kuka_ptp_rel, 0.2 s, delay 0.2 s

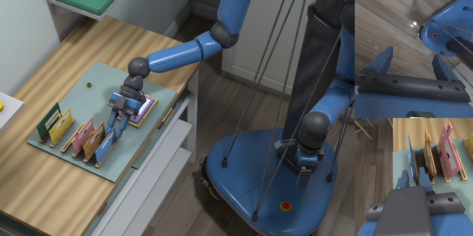R joints 11 5 89 37 -52 -48, 623 -211 71, 73 35 -59, 43 -90 0, 28. L joints 21 -23 138 1 -114 116, 267 282 106, 3 -1 -100, -69 -72 -1, 94. Torso joints 673. Base. Camera 1164 850 1607, -38 -50 -78, -80 61 0

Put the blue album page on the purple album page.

R: PTP_REL {A1 0.01, A2 -0.07, A3 0.14, A4 -0.01, A5 -0.05, A6 0.03}
R: GRIP(0.0)
L: PTP_REL {A1 0.05, A2 -0.06, A3 0.06, A4 0.01, A5 0.02, A6 -0.04}
